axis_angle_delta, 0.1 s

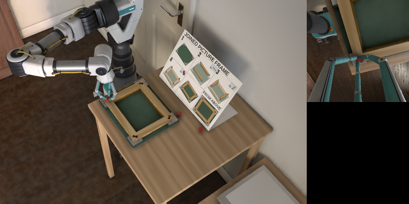R 344 -261 895, 3 -4 -100, 73 -68 5, 5, tips 0 -9 198, 8 5 199, -8 4 199. Base. Camera 1371 -647 2322, -50 32 -81, 53 85 1

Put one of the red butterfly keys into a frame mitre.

position: 0.0 0.0 -0.2; gripper: 0.9; thumb: 0.0 1.2 -0.4; index: -2.1 -1.0 -1.0; middle: 2.1 -1.0 -1.0
base: 0.0 0.0 0.0
